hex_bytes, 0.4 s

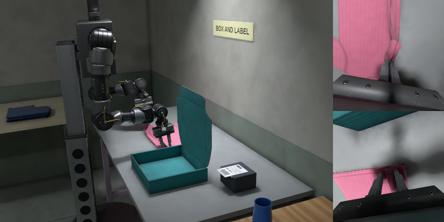R -33 761 1747, 13 99 5, -93 14 -35, 31. L -155 680 2028, 16 96 -22, -98 12 -17, 4. Base. Camera 781, -1 30 95, 100 4 0

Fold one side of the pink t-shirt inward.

800800800800800800B697936C18CF72479E8E3FFF800800800
